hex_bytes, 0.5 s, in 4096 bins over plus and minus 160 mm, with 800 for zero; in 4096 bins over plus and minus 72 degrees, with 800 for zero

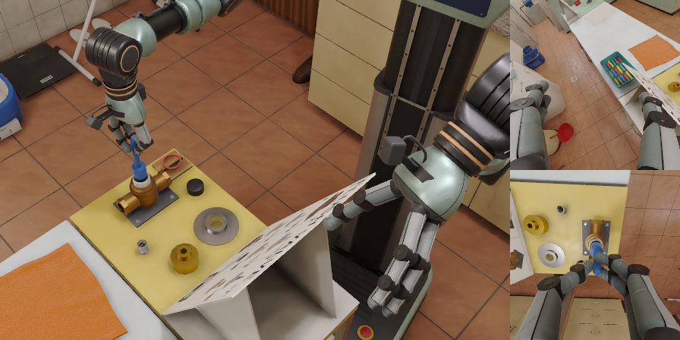R -230 849 775, 1 100 0, -76 1 65, 2, tips 0 -11 145, 12 8 146, -12 8 147. L 124 552 338, -63 66 -41, -25 34 91, 126, tips 0 75 145, 12 -74 147, -12 -74 147. Base. Camera 1036, 1 77 64, 100 -1 0

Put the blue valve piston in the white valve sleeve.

7FE800897800800800FFE800800800800800800800800800800800800800800800000800800800800800800800800800800800800
